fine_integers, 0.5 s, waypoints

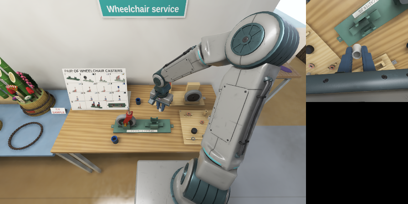R 445 107 196, 0 0 -100, 50 87 0, 17. Base. Head 0 51. Camera 0 150 800, 63 0 -78, 0 -100 0
44493,10695,19624,8057,30363,-54,1715,0,0,0,3,8902

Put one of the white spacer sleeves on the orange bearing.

44006,28887,26834,8050,30380,4,0,7,0,-2,0,8902
